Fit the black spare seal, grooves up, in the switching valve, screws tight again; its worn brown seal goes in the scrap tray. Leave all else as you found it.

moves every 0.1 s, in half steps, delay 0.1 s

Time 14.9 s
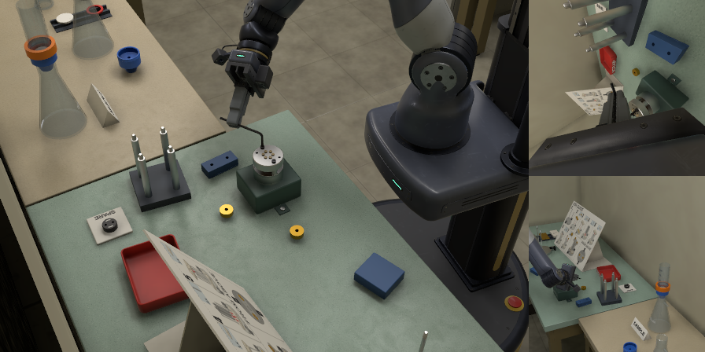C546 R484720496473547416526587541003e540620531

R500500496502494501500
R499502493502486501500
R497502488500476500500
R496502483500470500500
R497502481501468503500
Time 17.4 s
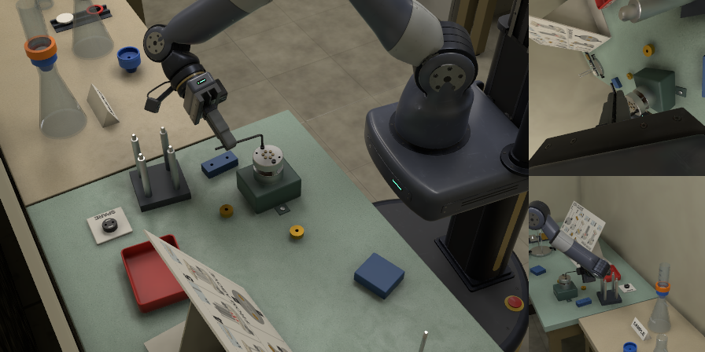C546 R484720482550548428482587545003e517636520

R504486502504506502500
R505486502505514502500
R507490503509530504500
R510496507513546506500
R513498510511556505500
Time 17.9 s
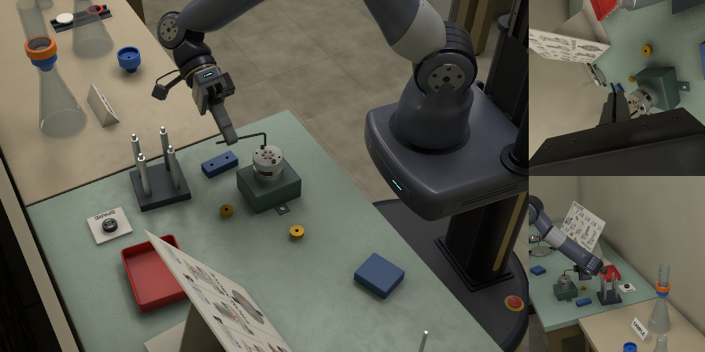C546 R485718483532554422490583554003e527628522

R511498509507556505500
R510496511501556503500
R510494511495556502500
R511494509488554501500
R511496509484550502500
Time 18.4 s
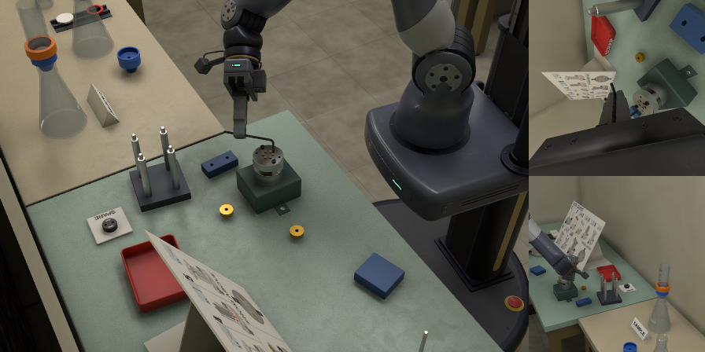C546 R488717485486553416518584550003e544617525

R508502508488534501500
R505506504494516499500
R501506503
hold
R500500500500500500500
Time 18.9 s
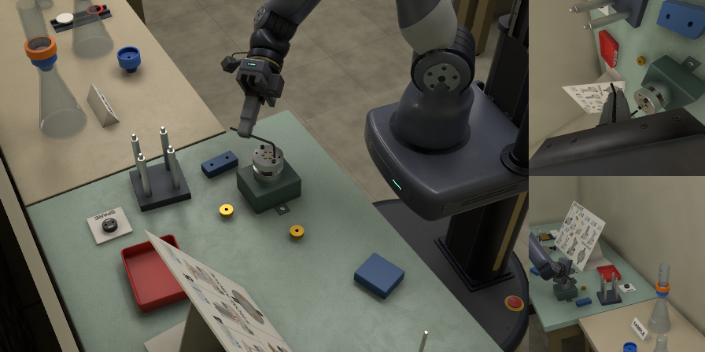C546 R489718486473548417525587542003e545617526

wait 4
R500502500
R500506500
R500508500
R500508500
R501506498500496500500
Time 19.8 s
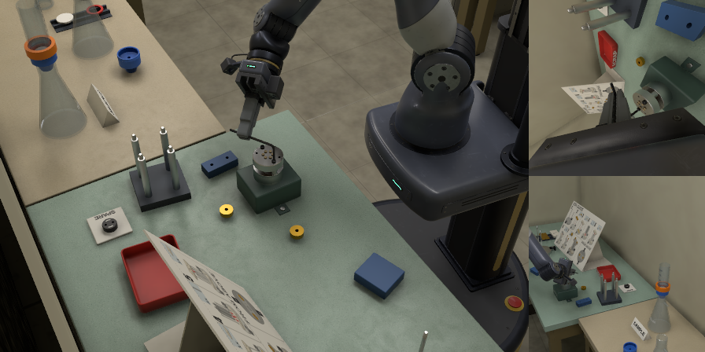C546 R489719486473548417525587542003e544617526

R500504496500494500500
R502504501500502500500
R504502506500512500500
R505500504500508500500
R501500498502496501500
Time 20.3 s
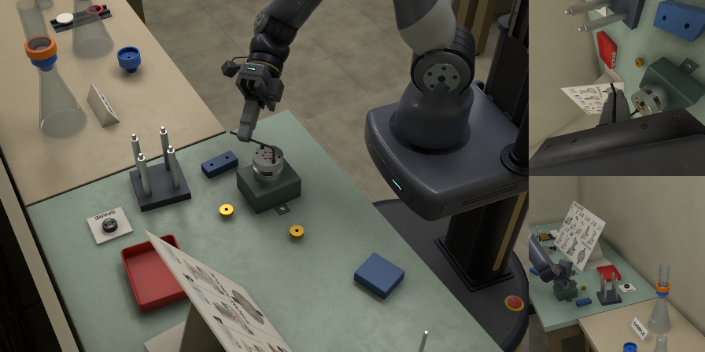C546 R489720486470548417527587541003e544617526

hold
hold
hold
R499500497500492500500
R497500492500484500500
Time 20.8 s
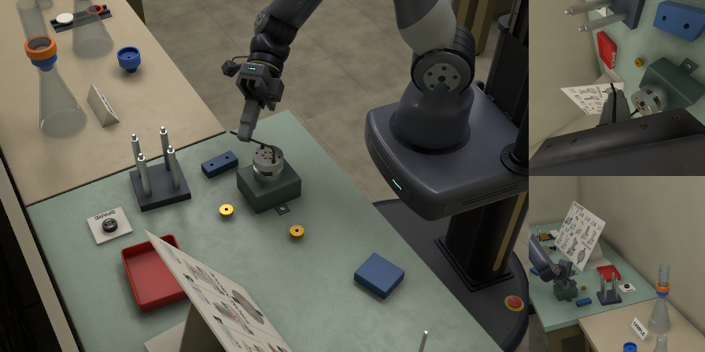C546 R489720486472548417526587542003e543618526

R497500488500478500500
R496500485500472500500
R497500481499468502500
R497500481499468502500
R499500482500468500500
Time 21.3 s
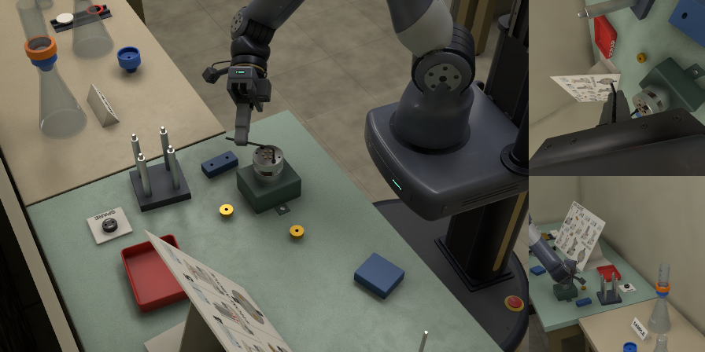C546 R488720482495548412514587546003e535622525

R500500480502468501500
R502500481499468502500
R504502482499468502500
R504502482499468502500
R504502480500468500500
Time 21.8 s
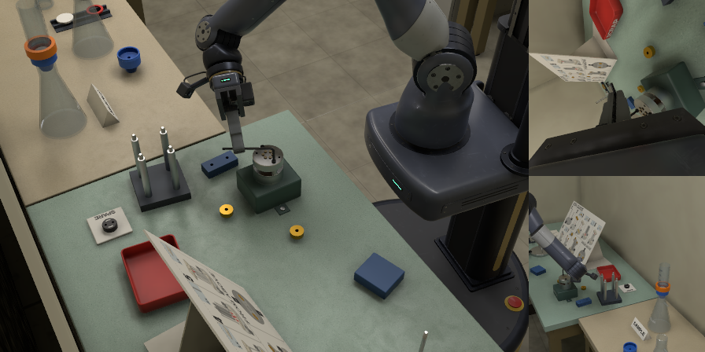C546 R487720478519548414501587549003e528627523

R506502481500468500500
R508500482499470502500
R508500482499470502500
R510502482499470502500
R508502486499474502500
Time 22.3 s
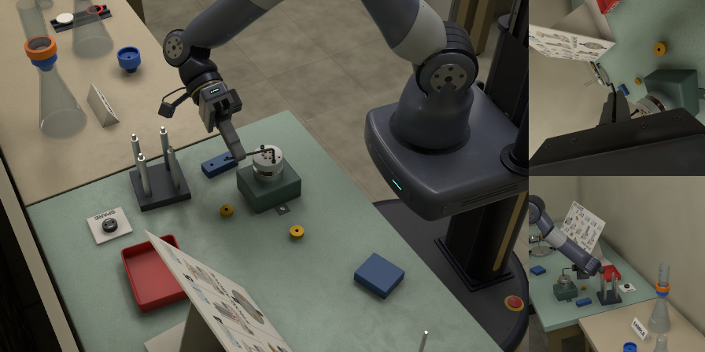C546 R488720473545547424486587547003e521632517

R507502490499482502500
hold
hold
R503500499
hold
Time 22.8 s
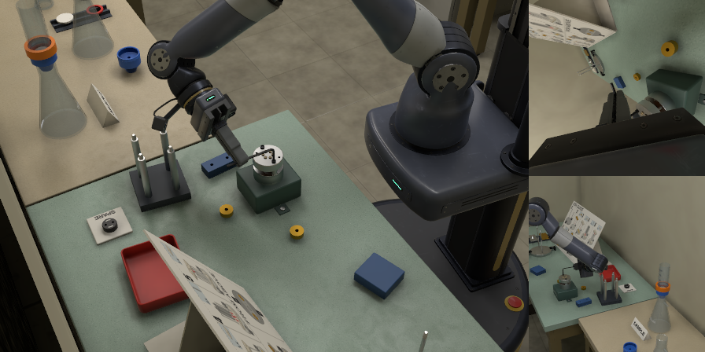C546 R489720471555547431480587544003e518635514

R503500499499500502521
hold
hold
hold
hold
hold
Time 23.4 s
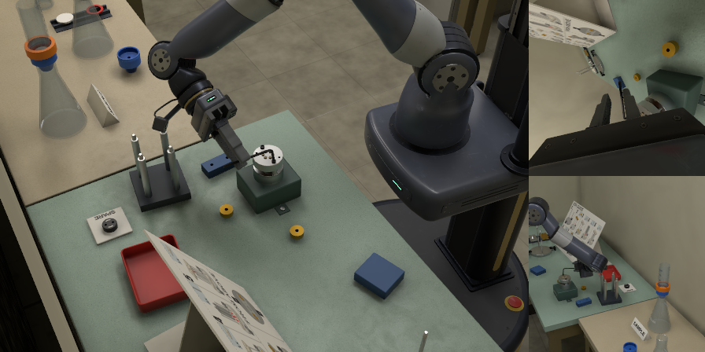C546 R490720471555548432479587544024e518635514

R502500501502500501500
R505502504512502507500
R508504506525504513500
R514504508538504519500
R516506509545506522500
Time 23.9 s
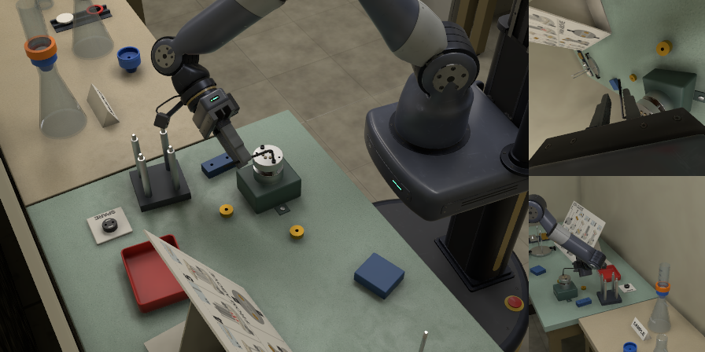C546 R491721472550560438475579555024e525629512

R517506512548506525500
R519504512550508526500
R520502513549508523500
R522502514549508523500
R524502515549506523500
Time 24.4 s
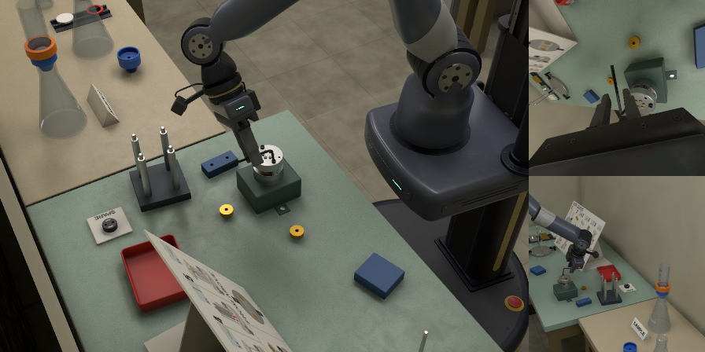C546 R495723475530591470466540585024e544617507

R525498513546506524500
R519498511537506520500
R514498508527504514500
R508498506515502506500
R503498503505500502500
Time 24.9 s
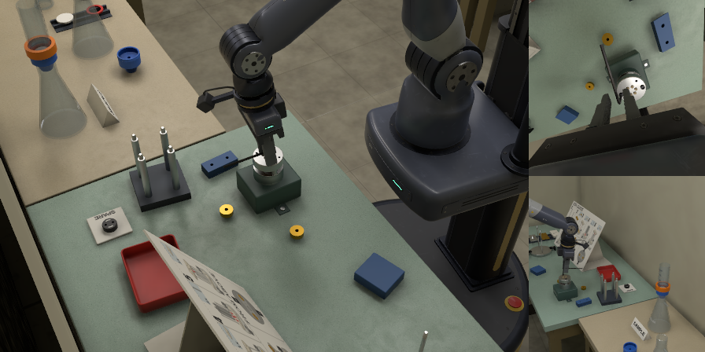C546 R501723478512599503466502594024e555614504

R501500503502500501500
hold
hold
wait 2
R500498504500500500476
R499498508
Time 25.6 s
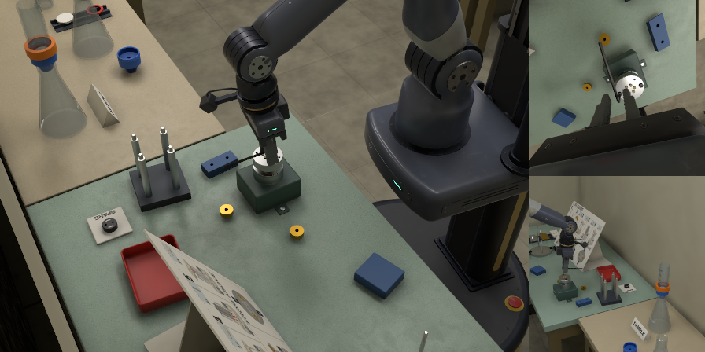C546 R501723478511599504467500594024e555614504

hold
hold
hold
R502498501497478507500
R504498500492450514500
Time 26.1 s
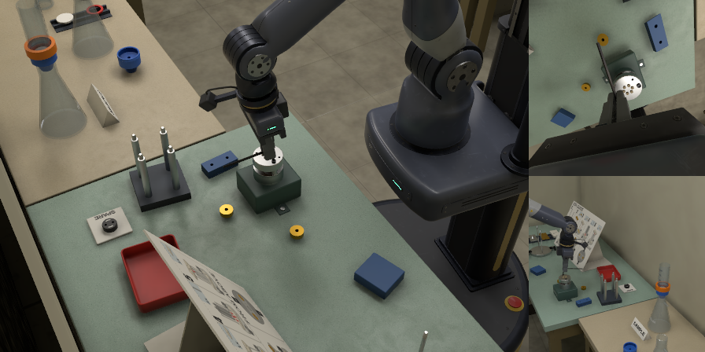C546 R500722479511599504465500594004e556613504

R507498499489422515500
R507498499492402509500
R507500499496392505500
R507500499499390502500
R506500501500390500500
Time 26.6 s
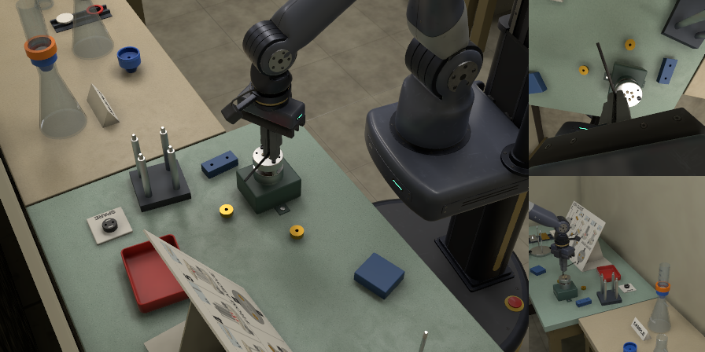C546 R502722478500600500407500536004e562611507

R506500501500392500500
R507500503500388500500
R507500505502392501500
R507500505500390500500
R504500506500390500500
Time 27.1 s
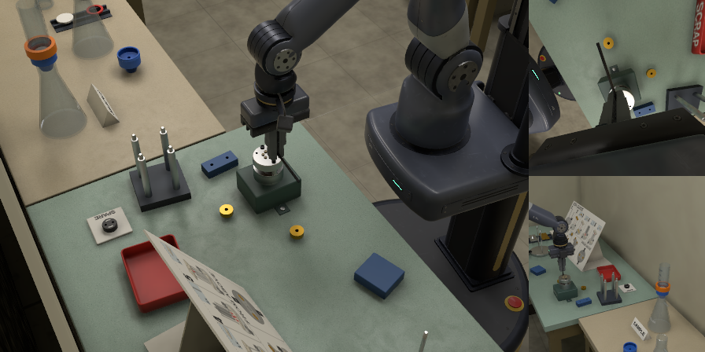C546 R504722478500600500416500446004e563611507

R504500506500390500500
R501500507500394500500
R501500507499414502500
R500500504499436502500
R501500503500466500500
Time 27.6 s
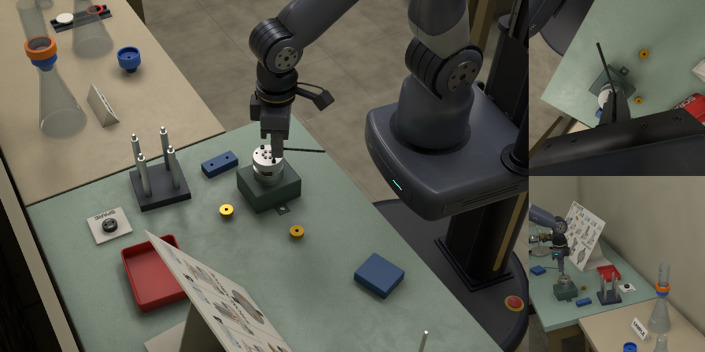C546 R504722480500600499502499400004e564611508

hold
hold
R500494500500510500500
R500488500500520500500
R501488498500536500500
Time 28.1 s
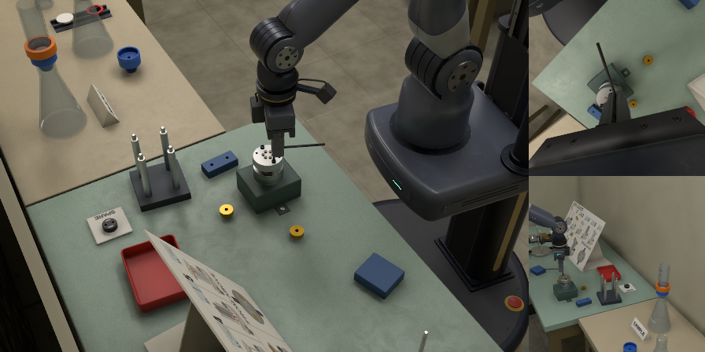C546 R504722480500600500509500400004e564611508

R501494498500554500500
R500498496500578500500
R498498495500602500500
R497500497501612498500
R495500496501610498500
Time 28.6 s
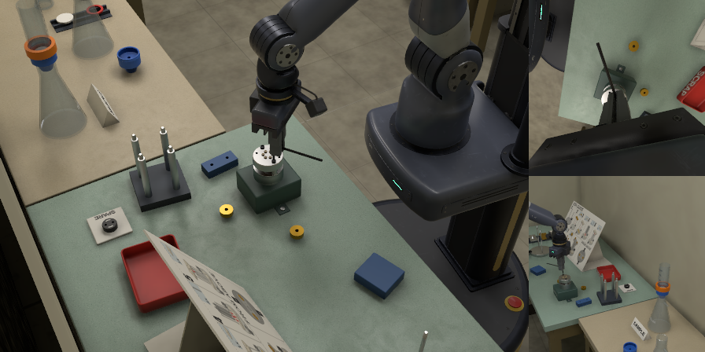C546 R504720479500600500440500420004e564611508

R495498498500610500500
R494498499500614500500
R494500499500612500500
R493500501500614500500
R494500504500612500500
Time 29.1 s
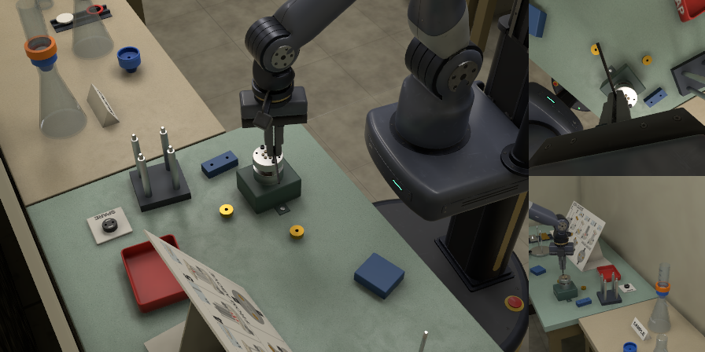C546 R502720478500600500401500513004e562611507

R496500505500612500500
R496500505500614500500
R496498505498614499500
R497498507498614499500
R499500508500612500500
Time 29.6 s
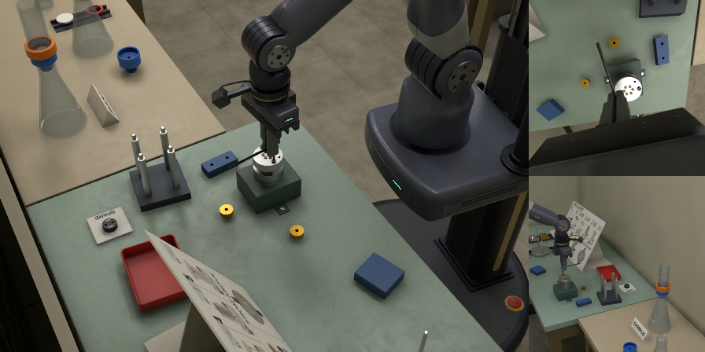C546 R501721479500600500455500589004e562611507

R500500509500610500500
R503498508500614500500
R504498506500612500500
R504500506500612500500
R506500507500612500500
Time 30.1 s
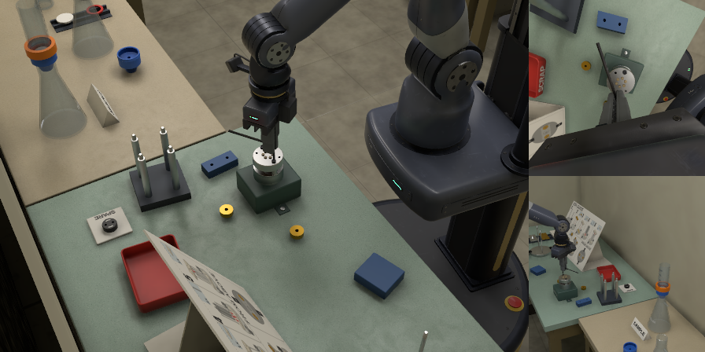C546 R501720481500600500556500583004e563611508

R507500505500616500500
R507498503500612500500
R506498501498608499500
R506500501498590499500
R504500500501568498500
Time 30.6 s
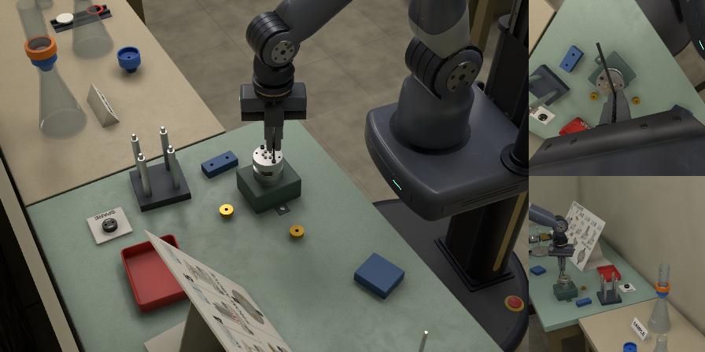C546 R503720482500600500600500491004e564611508

R504502500501546498500
R502504501500526500500
R501508503500516500500
R502510501500514500500
R500506500
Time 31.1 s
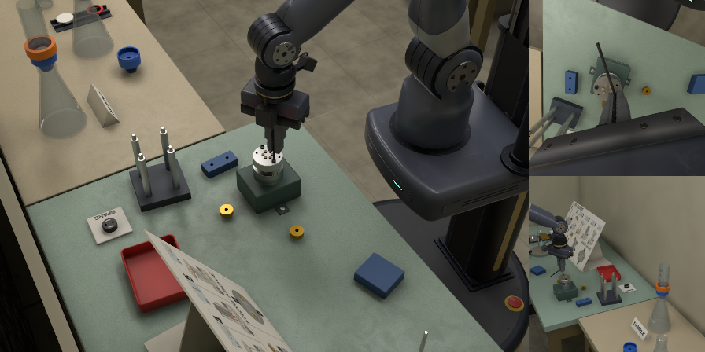C546 R504722482500600500588500452004e563611508

hold
hold
R499500502500478500500
R497500503500450500500
R497500503500422500500
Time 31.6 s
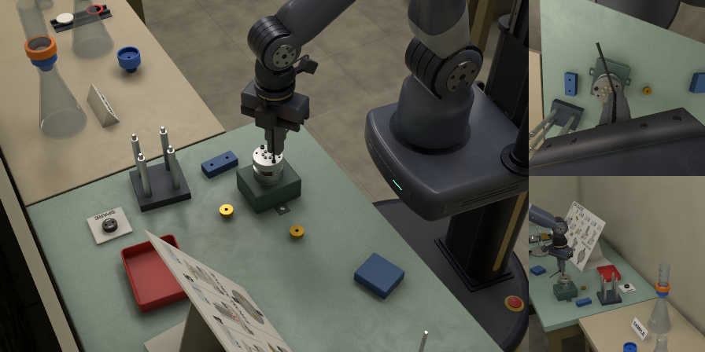C546 R503722482500600500592500461004e563611508

R495500502499402502500
R494500499499394502500
R494500499500390500500
R495500498500390500500
R495500496500390500500
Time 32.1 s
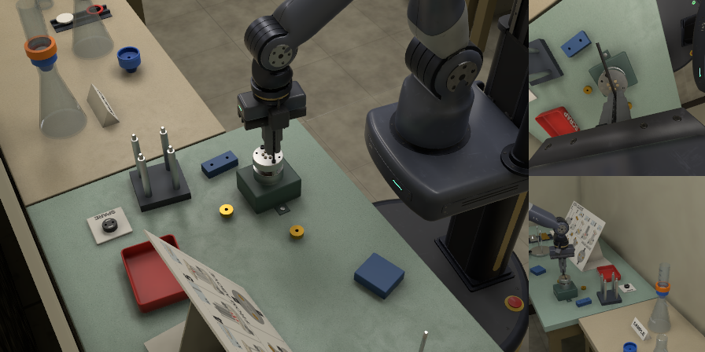C546 R502722482500600500591500542004e562611508

R497500497500390500500
R498500495499390502500
R500500496499390502500
R501500494500390500500
R502500495500392500500
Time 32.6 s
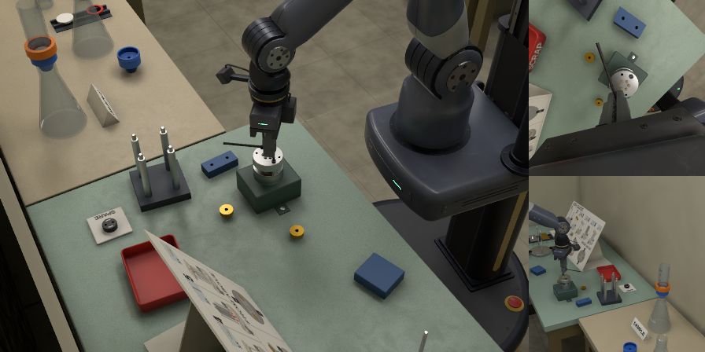C546 R501722480499600500510500600004e561611507

R504500495500392500500
R504500495500388500500
R506500496500392500500
R507500499500394500500
R507500499500392500500
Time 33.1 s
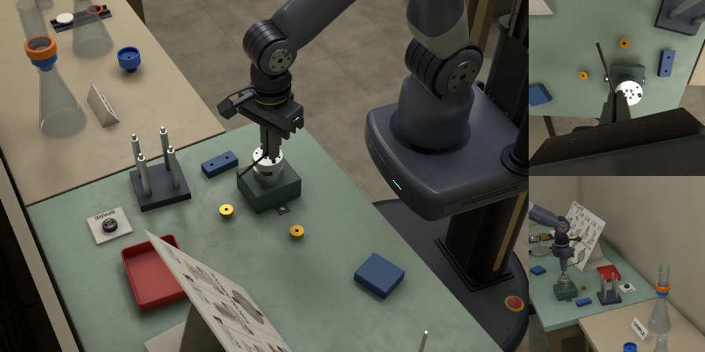C546 R502722478500600500419500559004e561611507

R508500501500392500500
R508500501500392500500
R507500503502390501500
R507500505502388501500
R507500505500388500500
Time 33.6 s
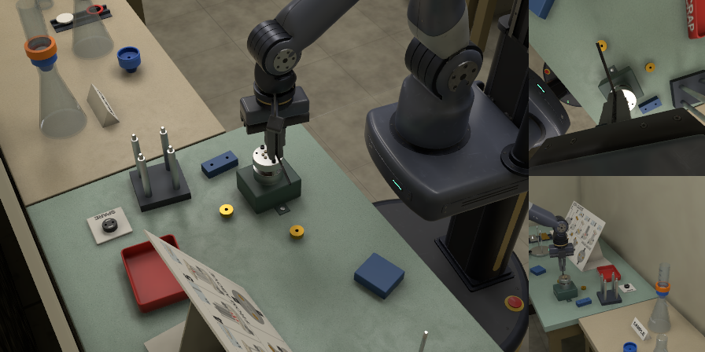C546 R503722478499600500408499462004e563611507

R506500507500392500500
R503500508500392500500
R503500508500396500500
R501500507502414501500
R500500504502438501500
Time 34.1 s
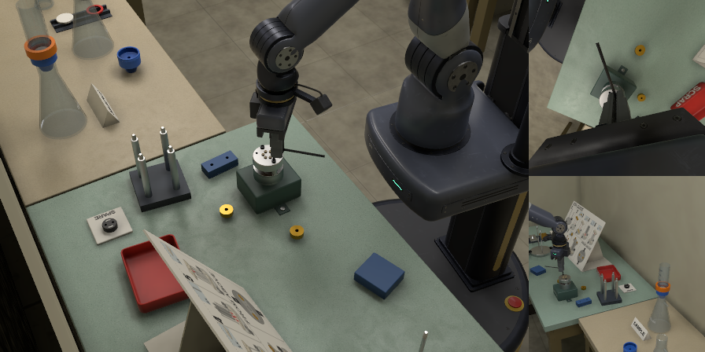C546 R504722480500600499485499401004e564611508

R501494503
R502488501500498500500
hold
R499496502
hold
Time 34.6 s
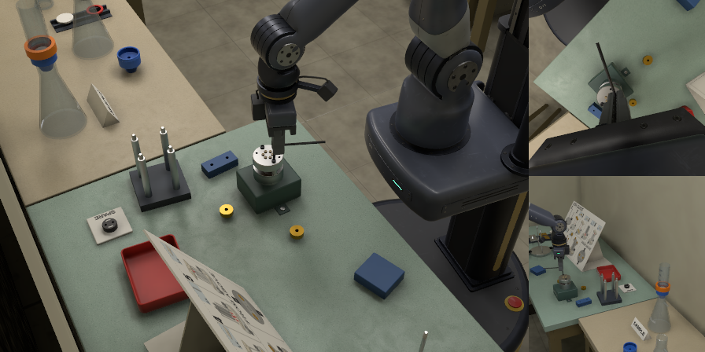C546 R505721480500600500511500401004e565610508

hold
R501498498500524500500
R502498496498552499500
R500498496498580499500
R497498497501602498500
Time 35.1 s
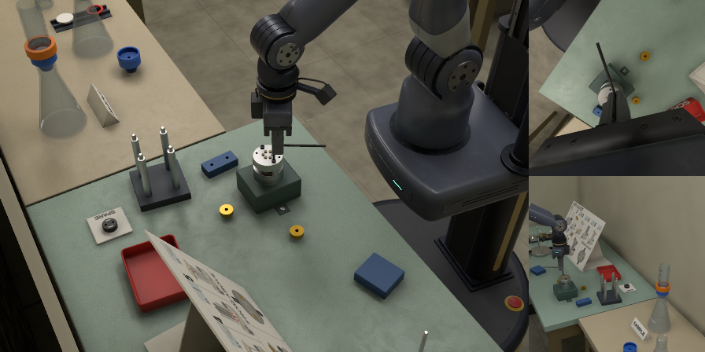C546 R505720480500600500492500400004e565610508

R497500497501610498500
R495500496500612500500
R495498496500612500500
R495498498500614500500
R494500499500616500500
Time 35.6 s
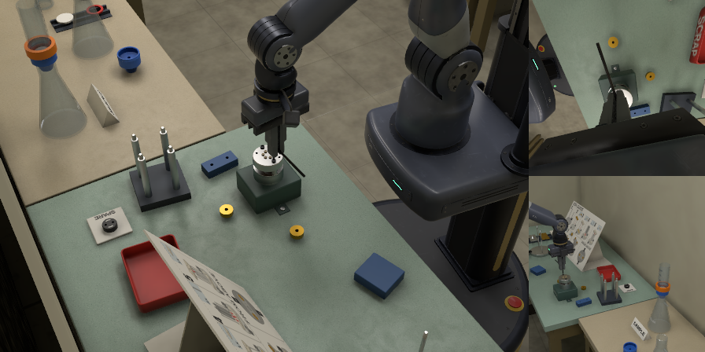C546 R503720478500600500411500454004e564611507

R493500501500616500500
R495500502501614498500
R494500504501612498500
R495500507500612500500
R495498507500612500500
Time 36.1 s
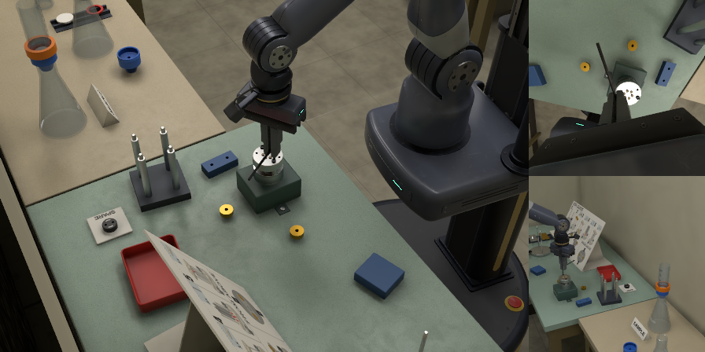C546 R501720479500600500425500566004e562611507

R498498505500612500500
R499500506500612500500
R500500509500612500500
R500498509500614500500
R503498508500612500500
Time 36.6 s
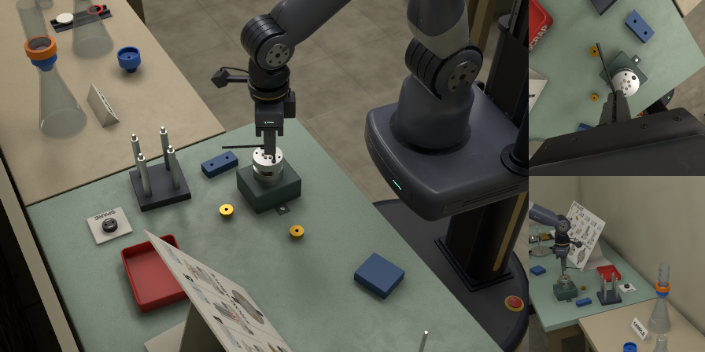C546 R501720480500600500521500598004e562611508

R504500506500614500500
R505500504500614500500
R507500505500616500500
R507498503500614500500
R507498503500612500500
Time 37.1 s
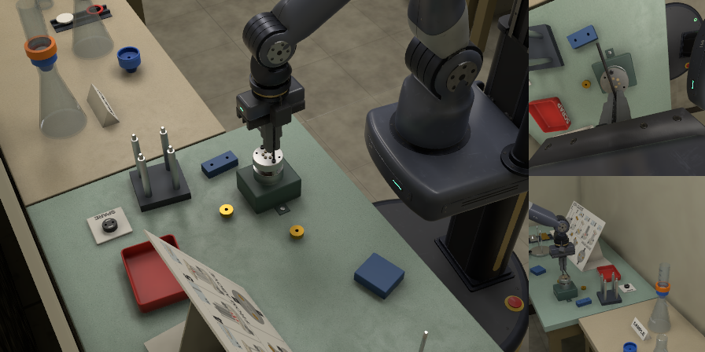C546 R502720482500600500593500538004e563611508

R506500501500592500500
R504500500500568500500
R503502499500544500500
R502504501500526500500
R502508501500518500500
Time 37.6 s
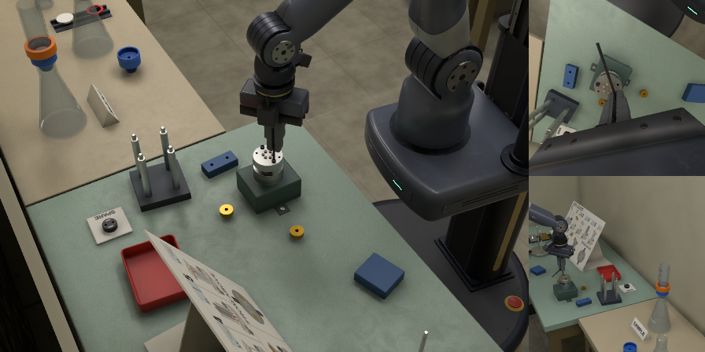C546 R503721481500600500592500461004e564611508

R502510501500514500500
hold
hold
hold
R499500502500478500500
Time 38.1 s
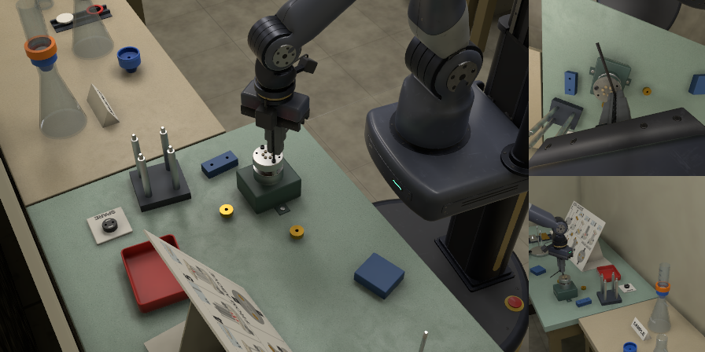C546 R503722481500600500589500454004e563611508

R497500501500452500500
R495500502500424500500
R495500502500402500500
R494500499500392500500
R495500498500390500500
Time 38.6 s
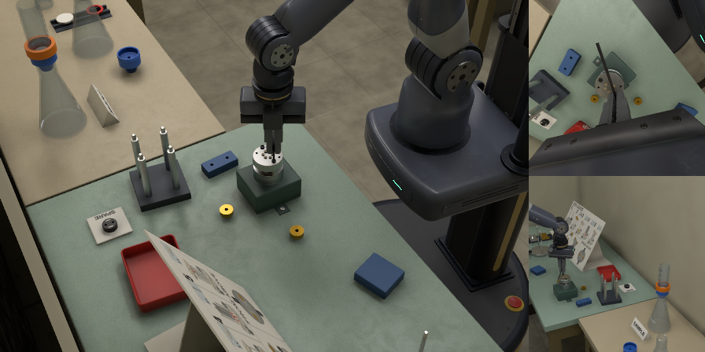C546 R503722482500600500600500506004e562611508

R495500498498392499500
R495500496497392501500
R498500495499392502500
R498500495500392500500
R501500494500392500500
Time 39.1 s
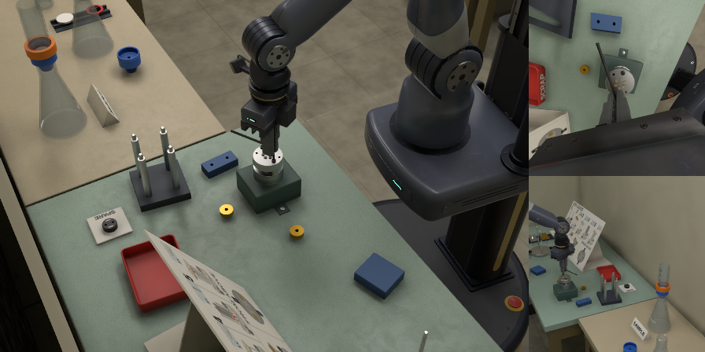C546 R501722481499600500537500593004e561611507

R501500494498392499500
R502500495500392500500
R504500495500390500500
R504500495500392500500
R506500496500390500500
